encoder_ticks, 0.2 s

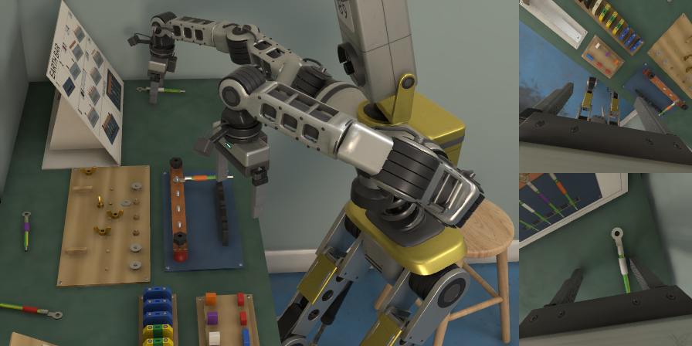R joints 119 97 -132 28 -75 74 -33, 147 -810 14, 12 -9 -99, -60 -80 0, 85. L joints 131 19 -101 85 -51 97 -114, 401 46 311, 0 0 -100, 0 -100 0, 110. Torso joints 338. Base. Camera 999 986 1152, -46 -67 -58, -84 54 4
3403,3151,542,2364,1195,2887,1675,85,3543,2260,903,3020,1464,3150,746,110,338,0,0,2048

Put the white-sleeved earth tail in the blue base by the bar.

3427,3136,449,2341,1267,2868,1657,85,3543,2260,903,3020,1464,3150,745,110,338,0,0,2048
